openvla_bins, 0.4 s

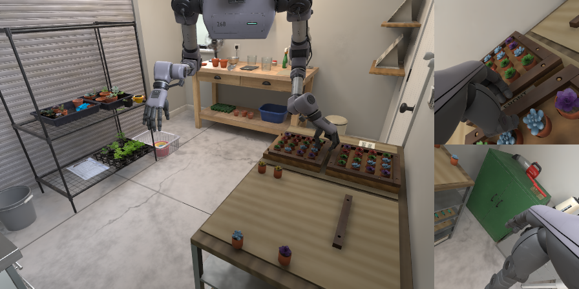R -231 -93 1065, 2 88 47, -21 46 -86, 96, tips 15 -12 123, 26 105 124, 5 106 125, -16 106 122, -40 102 103. L 489 12 1139, 8 90 43, -84 -17 52, 31, tips 15 -23 124, 22 -69 125, 5 -69 125, -12 -42 57, -28 -40 52. Base. Camera 622, -2 -89 -46

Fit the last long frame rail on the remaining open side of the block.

128 128 128 128 128 128 255 128 128 128 128 128 128 128 128 128 128 128 128 128 128 128 115 141 65 128 128 128 98 128 127 129 128 128 128 128 129 129 128 128 132 128 129 131 128 128 128
